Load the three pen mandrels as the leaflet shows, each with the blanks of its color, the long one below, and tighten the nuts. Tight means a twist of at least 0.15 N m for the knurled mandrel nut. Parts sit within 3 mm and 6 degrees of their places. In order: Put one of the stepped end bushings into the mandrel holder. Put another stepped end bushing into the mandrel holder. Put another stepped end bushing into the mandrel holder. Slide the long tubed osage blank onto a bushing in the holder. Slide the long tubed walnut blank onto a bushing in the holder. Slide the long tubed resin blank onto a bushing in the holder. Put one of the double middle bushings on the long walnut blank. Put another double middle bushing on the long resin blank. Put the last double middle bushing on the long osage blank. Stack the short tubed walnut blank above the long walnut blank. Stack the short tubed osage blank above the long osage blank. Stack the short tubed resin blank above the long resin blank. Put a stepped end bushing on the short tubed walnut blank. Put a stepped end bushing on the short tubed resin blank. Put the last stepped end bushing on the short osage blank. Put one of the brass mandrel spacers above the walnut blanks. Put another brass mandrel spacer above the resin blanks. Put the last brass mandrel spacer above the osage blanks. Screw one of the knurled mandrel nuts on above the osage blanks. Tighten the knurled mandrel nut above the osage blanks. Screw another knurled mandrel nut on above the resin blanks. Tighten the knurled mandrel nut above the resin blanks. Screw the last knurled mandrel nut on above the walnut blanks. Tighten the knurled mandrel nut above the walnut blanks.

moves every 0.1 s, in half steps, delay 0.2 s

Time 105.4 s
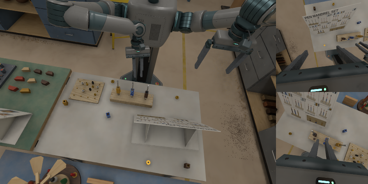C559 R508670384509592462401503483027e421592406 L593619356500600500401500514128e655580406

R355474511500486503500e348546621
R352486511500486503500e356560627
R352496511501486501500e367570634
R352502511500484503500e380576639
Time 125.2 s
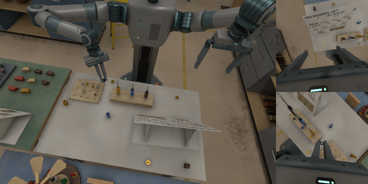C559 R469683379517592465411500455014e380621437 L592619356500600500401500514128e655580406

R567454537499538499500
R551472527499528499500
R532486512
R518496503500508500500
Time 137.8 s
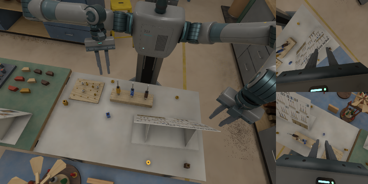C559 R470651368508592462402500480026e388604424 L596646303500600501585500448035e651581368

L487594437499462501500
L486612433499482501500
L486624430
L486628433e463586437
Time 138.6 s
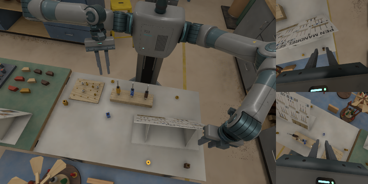C559 R470651368508592462402500480026e388604424 L592677284500600501597500475035e640601352

L487630437
L486622443
L491602457
L493578471497500500500
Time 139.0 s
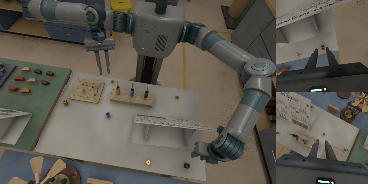C559 R470651368508592462402500480026e388604424 L589698273500600501597501476035e632615344

L498546486
L499522496
hold
hold
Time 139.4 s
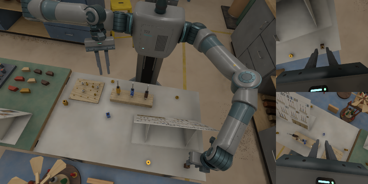C559 R470651368508592462402500480026e388604425 L588711268500600500597500476035e628623341

hold
hold
hold
Le487494498
Le479482497
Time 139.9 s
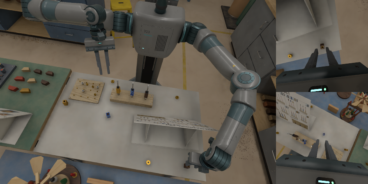C559 R470651368508592462402500480026e388604425 L588711268500600500597500476035e628623341

Le472472498
Le462466496
Le462466499
Le459466499
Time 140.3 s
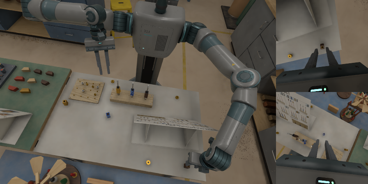C559 R470651368508592462402500480026e388604424 L588712268500600500597500475035e625618341

Le460470500
Le459474499
hold
hold
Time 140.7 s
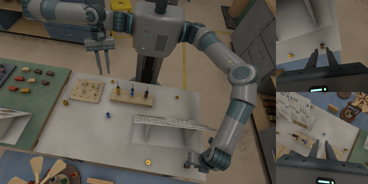C559 R470651368508592462402500480026e388604424 L588711268500600500597500475035e620612342

hold
hold
hold
L504516502
L504534502e504542489
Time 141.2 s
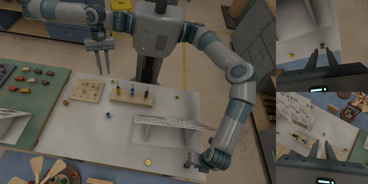C559 R470651368508592462402500480026e388604424 L588711268500600500597500476035e618611342

L504556502500502500500e509562486
L504568502e516578485
L504564502500502500500e513574488
L504554502e513568491
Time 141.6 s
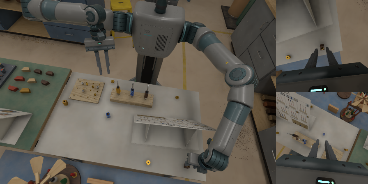C559 R470651368508592462402500480026e388604424 L588720268500600500597500475035e620617341

L501538501e506554492
L500528503e503542495
L500516503e502532496
Le497518497
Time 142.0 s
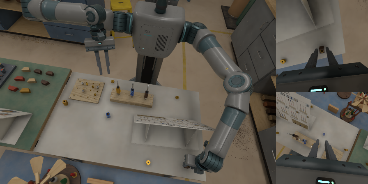C559 R470651368508592462402500480026e388604425 L589726268500600500597500474035e622626340

hold
hold
hold
L501498501500500500465
hold
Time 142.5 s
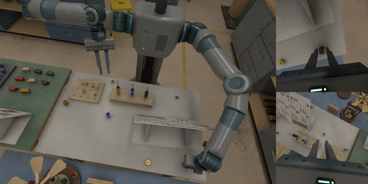C559 R470651368508592462402500480026e388604424 L589727268500600500597500474035e623627340

hold
hold
L501488504
L501470504e510502502
L501440504e521494506
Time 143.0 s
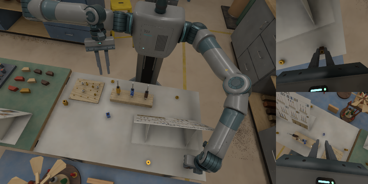C559 R470651368508592462402500480026e388604424 L589727268500600500597500474021e622627340

L498408507500498500500e526482509
L496382511e519458510
L493366519500496500500e515434514
L488360529
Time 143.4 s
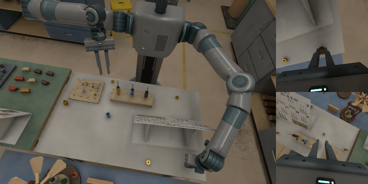C559 R470651368508592462402500480026e388604424 L588718268500600500597500475021e627623341

L485358537
L483358542503498500500
L482358540503496500500
L481358541
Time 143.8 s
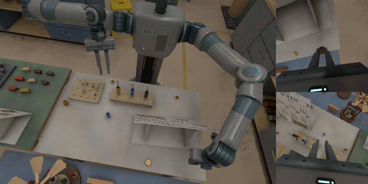C559 R470651368508592462402500480026e388604425 L586696272500600499597500476021e630610345

L480360544500496500500
L477364552
L472372565500496500500e501426534
L464390583e503428537
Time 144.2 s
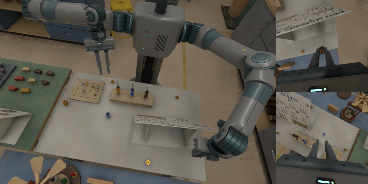C559 R470651368508592462402500480026e388604424 L583674278500600500598500478021e632598350

L454414599e508432539
L446446614503498500500
L443476625501496501500
L440500631
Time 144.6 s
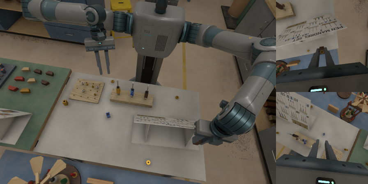C559 R470651368508592462402500480026e388604424 L577657291500600499598500480021e634586356

L440514634501496501500
L438522632
L438526632503498500500e489472515
L438526632503498500500e481470514
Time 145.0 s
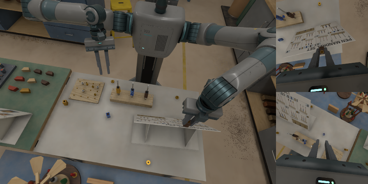C559 R470651368508592462402500480026e388604424 L566657314500600499598500482021e637580361

L437526634503496500500e471468512
L437526634e467470511
L437526634e460470509
L438526632501498501500e451468508
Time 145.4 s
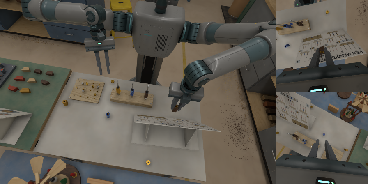C559 R470651368508592462402500480026e388604424 L557661331501600500599499483021e633575364

L440526634501498501500
L440528634501496501500
L438526632
L440526631
